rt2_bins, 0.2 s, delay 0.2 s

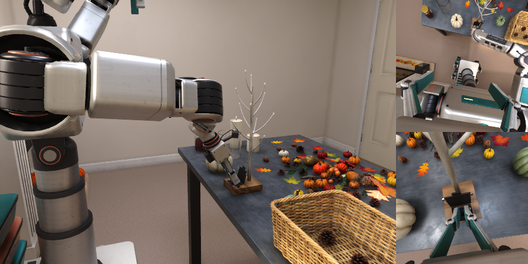R 633 67 45, 50 1 -87, 2 -100 0, 13. L 310 145 652, 0 0 -100, 0 -100 0, 144. Camera 183 -908 528, 29 92 -27, 95 -30 -1

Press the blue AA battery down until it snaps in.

0 129 128 124 128 128 128 233 128 128 128 128 128 128 0
